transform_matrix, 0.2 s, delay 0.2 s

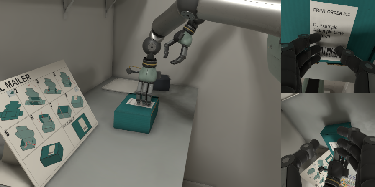R 519 -277 1104, 45 14 -88, -88 26 -40, 33, tips 0 -26 145, 23 25 147, 0 25 146, -23 25 147. L 583 -67 952, 4 1 -100, 7 -100 -1, 26, tips 0 23 145, 23 -22 146, 0 -21 146, -23 -22 146. Base. Camera 357 907 1325, 23 -91 -33, -96 -27 7
right matrix: -0.172 -0.878 0.446 0.519 -0.956 0.259 0.141 -0.277 -0.239 -0.402 -0.884 1.104; gripper: 0.033; thumb: 0.000 -0.026 0.145; index: 0.023 0.025 0.147; middle: 0.000 0.025 0.146; ring: -0.023 0.025 0.147
left matrix: 0.997 0.065 0.045 0.583 0.065 -0.998 0.013 -0.067 0.046 -0.010 -0.999 0.952; gripper: 0.026; thumb: 0.000 0.023 0.145; index: 0.023 -0.022 0.146; middle: 0.000 -0.021 0.146; ring: -0.023 -0.022 0.146
base: 0.000 0.000 0.000

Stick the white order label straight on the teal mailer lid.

right matrix: -0.173 -0.890 0.423 0.519 -0.948 0.266 0.172 -0.284 -0.266 -0.371 -0.890 1.108; thumb: 0.000 -0.025 0.145; index: 0.023 0.025 0.146; middle: 0.000 0.024 0.146; ring: -0.023 0.026 0.147
left matrix: 0.997 0.064 0.042 0.583 0.064 -0.998 0.012 -0.066 0.043 -0.009 -0.999 0.942; ring: -0.023 -0.021 0.146
